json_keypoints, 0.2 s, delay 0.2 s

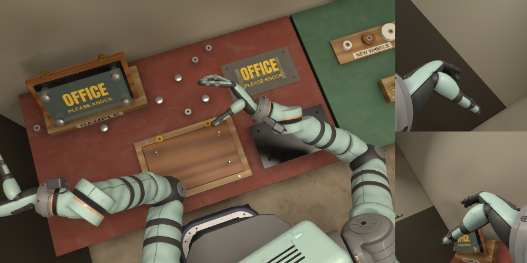R 473 -21 337, 0 100 4, 94 -1 34, 81, tips 13 -10 103, 18 89 104, 3 90 105. L 426 439 495, 86 50 11, 50 -87 2, 77, tips 13 10 103, 16 -89 104, 3 -70 103. Base. Camera 235 101 1163, 21 -9 -97, -32 -95 2
{"right": {"points": [473.3, -140.6, 332.1, 425.6, -20.1, 320.1, 520.3, -21.2, 354.0], "thumb": [12.6, -10.3, 103.3], "index": [17.8, 89.0, 104.3], "middle": [3.4, 89.6, 105.3]}, "left": {"points": [322.9, 379.9, 481.7, 450.4, 397.3, 495.6, 402.0, 481.6, 493.6], "thumb": [12.7, 10.3, 103.3], "index": [16.0, -89.0, 104.1], "middle": [3.1, -69.9, 102.7]}, "base": [0.0, 0.0, 0.000]}

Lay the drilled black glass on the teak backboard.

{"right": {"points": [473.3, -140.6, 332.2, 425.6, -20.1, 320.3, 520.3, -21.2, 354.1]}, "left": {"points": [322.8, 379.8, 481.8, 446.1, 404.7, 495.5, 406.2, 474.2, 493.9], "thumb": [12.7, 10.2, 103.3], "index": [13.2, -89.0, 104.2], "middle": [5.2, -37.0, 65.3]}}
